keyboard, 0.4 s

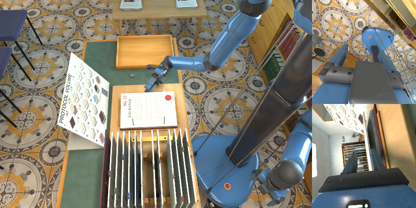R -41 1035 797, -57 13 -81, -1 99 16, 42. L 416 938 226, 0 100 0, -48 0 88, 94. Base. Camera 1105, 1 83 56, 100 -1 0

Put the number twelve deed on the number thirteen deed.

R> d7 r29 i2 q3 j3 x29
